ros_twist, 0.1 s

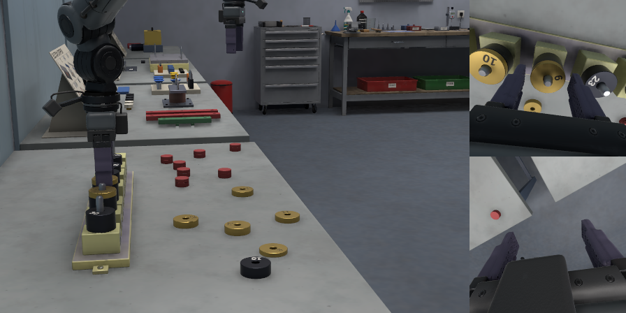R 348 -535 272, 0 0 -100, 0 -100 0, 94. L 413 358 101, 0 0 -100, 34 -94 0, 62. Base. Camera -71 1508 415, 20 -95 -22, -98 -20 -1

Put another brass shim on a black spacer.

right_twist: {linear: {x: 0.000, y: 0.000, z: 0.000}, angular: {x: 0.00, y: 0.00, z: 0.00}}
right_gripper: {position: 0.094}
left_twist: {linear: {x: -0.089, y: -0.009, z: 0.092}, angular: {x: 0.00, y: 0.00, z: 0.00}}
left_gripper: {position: 0.062}
cmd_vel: {linear: {x: 0.000, y: 0.000}, angular: {z: 0.00}}
